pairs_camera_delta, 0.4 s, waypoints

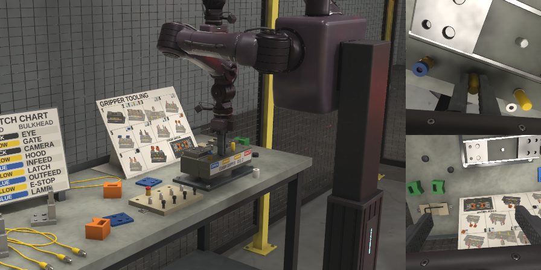R 38 -287 2101, -1 97 25, -62 19 -76, 110. L 66 54 1982, -2 97 26, 38 -23 89, 12. Base. Camera 657, 1 -97 -25

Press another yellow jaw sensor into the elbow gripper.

R: position x=-1 y=+0 z=+1 | L: position x=+0 y=+6 z=+2 rotation rx=-0.2 ry=+0.1 rz=-0.2 grip=-12 | base forward=+0 left=+0 turn_left=+0.0
